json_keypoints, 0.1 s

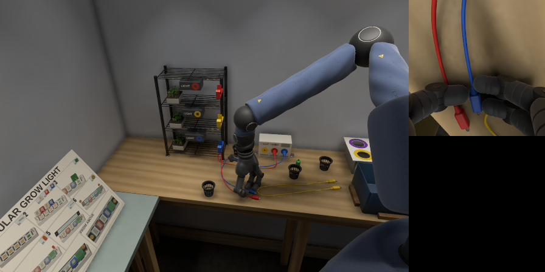R 655 -84 3, -12 -6 -99, 44 -90 0, 10, tips 0 -21 158, 15 5 159, -15 17 160. Base. Camera -54 334 820, 79 -27 -55, -35 -94 -5
{"arm": {"points": [668.5, -77.0, 121.7, 648.1, -70.8, 2.7, 661.2, -97.4, 2.8], "thumb": [0.0, -20.9, 158.3], "index": [15.2, 5.1, 158.5], "middle": [-15.2, 17.3, 159.9]}, "base": [0.0, 0.0, 0.000]}

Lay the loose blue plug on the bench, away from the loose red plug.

{"arm": {"points": [668.1, -76.4, 119.4, 648.4, -72.6, 0.5, 659.3, -94.8, 0.6], "thumb": [0.0, -14.9, 156.3], "index": [15.2, 4.1, 158.5], "middle": [-15.2, 14.3, 158.9]}, "base": [0.0, 0.1, 0.000]}
